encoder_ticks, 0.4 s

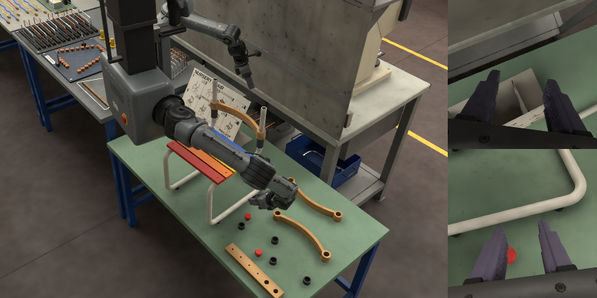R joints 81 73 -130 93 -28 42 -164, 342 -347 111, -7 75 -66, 99 12 3, 40. L joints 106 30 -114 85 -56 4 -56, 639 155 324, 33 -16 -93, -41 -91 1, 55. Torso joints 415. Base. Camera -540 -1407 1593, 42 63 -66, 85 -53 3
2974,2874,564,3105,1733,2529,187,40,3255,2389,748,3015,1410,2098,1405,55,415,0,0,2048

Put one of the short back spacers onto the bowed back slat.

2866,2913,570,3090,1748,2530,89,40,3258,2389,749,3015,1407,2100,1406,55,412,0,0,2048
